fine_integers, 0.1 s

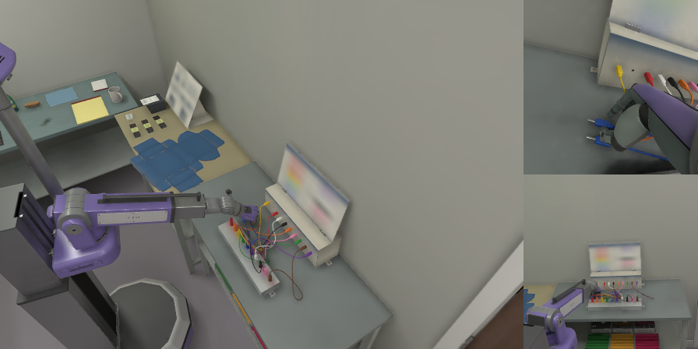R 726 35 21, 0 33 -95, 98 -19 -7, 8, tips 16 29 122, 15 67 123, 6 36 87, -9 32 78, -18 32 70. Base. Camera 467 -1046 1392, 21 68 -70, 95 -32 -3
72625,3461,2144,-22193,-18146,-3020,752,1561,2883,12167,1510,6662,12277,607,3608,8656,-913,3153,7840,-1828,3206,7006,0,0,0

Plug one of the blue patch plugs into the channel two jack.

72593,3495,1754,-22191,-18146,-3018,813,1544,2868,12171,1471,6655,12284,608,3602,8660,-924,3143,7773,-1765,3210,7068,0,-3,-3
